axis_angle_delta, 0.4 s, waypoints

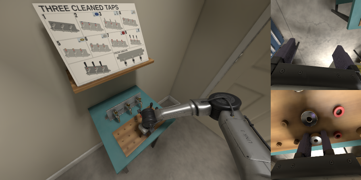R 442 -170 823, 0 0 -100, 31 -95 0, 27. L 356 353 1175, 0 0 -100, 0 -100 0, 94. Base. Head -19 44. Camera 238 -27 1425, 68 -23 -69, -32 -95 0

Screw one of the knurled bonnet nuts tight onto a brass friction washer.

right position: 0.2 0.0 2.1; rotation: 0.19 0.25 -0.95 0.9; gripper: 0.0
base: 0.0 0.0 0.0
